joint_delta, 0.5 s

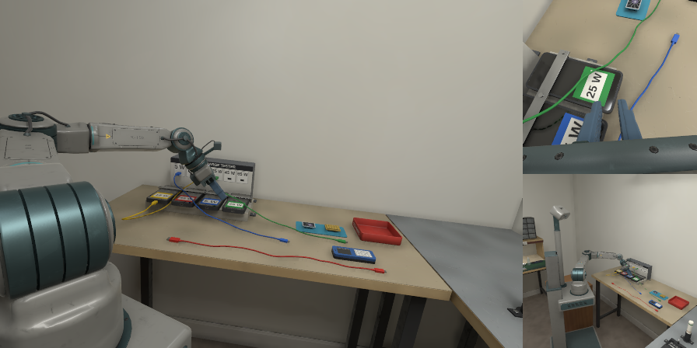R joints -72 82 -89 98 64 53 30, 635 121 96, 41 -47 -78, -76 -65 0, 21. Torso joints 479. Base. Camera -110 -335 401, 89 38 -25, 41 -91 9

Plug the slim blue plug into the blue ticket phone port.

R574539478506469578633500 B500500500
